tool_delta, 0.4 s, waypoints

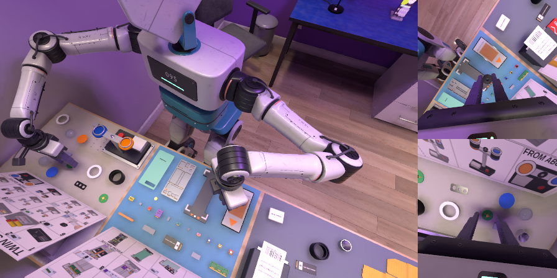R -572 799 339, 0 100 0, -95 0 30, 51. L 58 644 162, 1 100 0, 34 -1 -94, 26. Base. Camera 826, 1 87 49, 100 -2 0

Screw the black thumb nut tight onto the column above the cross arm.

R500500500500500500500 L391395489501499460491 B500500500
